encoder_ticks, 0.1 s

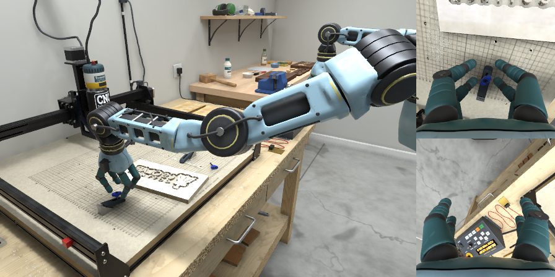R joints 90 -3 -84 45 -94 95 138, 570 13 209, 0 0 -100, 0 100 0, 112, tips 19 -66 131, 19 66 131, -19 66 131, -19 -66 131. L joints 28 52 29 39 31 -85 4, 385 714 45, 19 1 -98, -53 -84 -11, 30, tips 19 23 131, 19 -23 131, -19 -23 131, -19 23 131. Torso joints 766. Camera -309 599 481, 90 -18 -40, -20 -98 0
3073,2018,1096,2563,974,3123,3615,112,19,-66,131,19,66,131,-19,66,131,-19,-66,131,2365,2637,2379,2491,2402,1076,2094,30,19,23,131,19,-23,131,-19,-23,131,-19,23,131,766

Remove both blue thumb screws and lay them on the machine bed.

3073,2017,1096,2563,974,3124,3615,112,19,-66,131,19,66,131,-19,66,131,-19,-66,131,2361,2653,2341,2472,2443,1069,1822,30,19,23,131,19,-24,131,-19,-23,131,-19,23,131,766
